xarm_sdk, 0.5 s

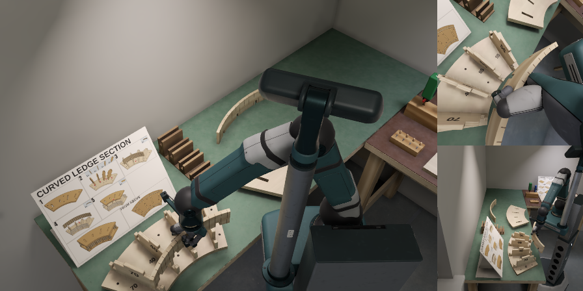R 35 443 186, -31 51 -80, 42 -68 -60, 0, tips 45 44 79, 19 35 75, 6 36 72. Base. Camera -576 338 1322, 66 -1 -75, -2 -100 0
arm.set_servo_cartesian([34.8, 443.3, 185.5, -143.0, 0.0, 31.5])
arm.set_gripper_position(0)
arm.move_thumb(45.0, 44.3, 78.7)
arm.move_index(19.3, 34.9, 75.0)
arm.move_middle(5.8, 35.6, 72.3)
base.move(0.0, 0.0, 0.0)

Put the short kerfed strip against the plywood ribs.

arm.set_servo_cartesian([34.0, 442.2, 135.2, -141.9, -0.6, 30.3])
arm.move_thumb(40.1, 46.3, 76.8)
arm.move_index(19.6, 34.9, 74.2)
arm.move_middle(5.5, 35.6, 72.4)
